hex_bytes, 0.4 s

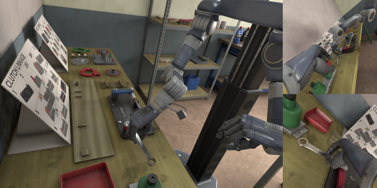R 59 483 473, -3 100 -1, -91 -3 -42, 14, tips 14 30 124, 23 58 125, 6 59 124, -10 43 56, -22 42 51. L 284 318 340, -39 88 26, 73 47 -49, 13, tips 15 -27 124, 16 -66 125, 6 -43 74, -10 -40 66, -21 -39 60. Base. Camera 527, 8 51 85, 99 -15 0

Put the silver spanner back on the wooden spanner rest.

7F98C88067EB7EBA25FFC80E80C80980080080080580680D800800800800800800800800800800800800DDF800800800800800800800800800800800800800800800800800800
